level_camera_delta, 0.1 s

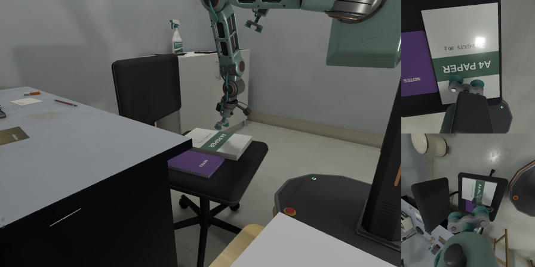R 215 -24 1072, -43 90 5, 90 43 -11, 40. L 80 363 979, -23 94 26, 75 0 66, 40. Camera 926, -1 37 93, 100 3 0

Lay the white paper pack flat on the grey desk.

R500500500 L485499502499501501500
